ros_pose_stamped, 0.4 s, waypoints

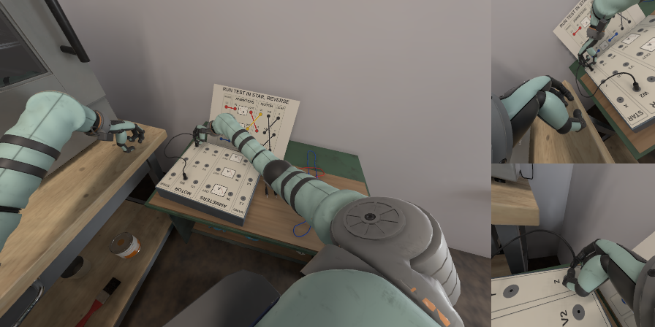R 705 -225 106, 9 51 -86, 100 -7 6, 0, tips 15 30 88, 16 47 90, 5 38 53. L 639 -16 226, -7 -6 -100, -66 75 0, 11, tips 14 -22 90, 14 -57 92, 6 -36 62. Base. Head -36 41. Camera 139 -48 614, 50 -44 -74, -57 -81 9
right_pose: {position: {x: 0.7049, y: -0.2248, z: 0.1060}, orientation: {x: -0.699, y: -0.664, z: -0.214, w: 0.159}}
right_gripper: {position: 0.0000}
right_thumb: {thumb_x: 0.0148, thumb_y: 0.0299, thumb_z: 0.0879}
right_index: {index_x: 0.0156, index_y: 0.0470, index_z: 0.0905}
right_middle: {middle_x: 0.0054, middle_y: 0.0381, middle_z: 0.0525}
left_pose: {position: {x: 0.6394, y: -0.0159, z: 0.2257}, orientation: {x: 0.351, y: -0.935, z: 0.015, w: 0.041}}
left_gripper: {position: 0.0114}
left_thumb: {thumb_x: 0.0141, thumb_y: -0.0225, thumb_z: 0.0903}
left_index: {index_x: 0.0143, index_y: -0.0565, index_z: 0.0915}
left_middle: {middle_x: 0.0055, middle_y: -0.0365, middle_z: 0.0625}
base: {forward: 0.0000, left: 0.0000, turn_left: 0.000}
head: {pan: -0.620, tilt: 0.718}

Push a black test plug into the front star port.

right_pose: {position: {x: 0.7049, y: -0.2248, z: 0.0980}, orientation: {x: -0.700, y: -0.663, z: -0.210, w: 0.162}}
right_gripper: {position: 0.0004}
right_thumb: {thumb_x: 0.0167, thumb_y: 0.0428, thumb_z: 0.0829}
right_index: {index_x: 0.0186, index_y: 0.0339, index_z: 0.0835}
left_pose: {position: {x: 0.6411, y: -0.0171, z: 0.2246}, orientation: {x: 0.353, y: -0.935, z: 0.015, w: 0.044}}
left_gripper: {position: 0.0121}
left_thumb: {thumb_x: 0.0145, thumb_y: -0.0221, thumb_z: 0.0900}
left_index: {index_x: 0.0139, index_y: -0.0564, index_z: 0.0915}
left_middle: {middle_x: 0.0055, middle_y: -0.0365, middle_z: 0.0626}
base: {forward: 0.0002, left: 0.0002, turn_left: 0.001}
head: {pan: -0.603, tilt: 0.713}
